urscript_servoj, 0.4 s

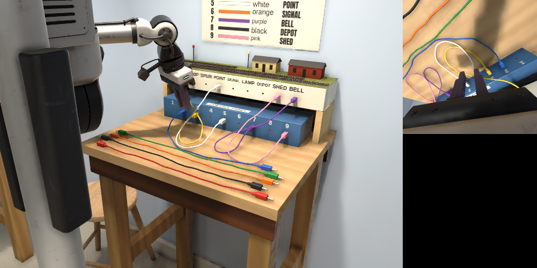R joints -77 97 84 118 -88 -76 -20, 718 116 102, 32 -5 -94, 38 92 8, 20. Torso joints 630. Base. Camera -59 -447 407, 77 50 -38, 55 -84 1
servoj([-1.3459, 1.6860, 1.4701, 2.0644, -1.5374, -1.3221, -0.3456])
rq_move(209)
set_torso([0.630])
set_base([0.000, 0.000, 0.0000])

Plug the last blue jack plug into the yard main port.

servoj([-1.1883, 1.7126, 1.4814, 2.1009, -1.5945, -1.3785, -0.2339])
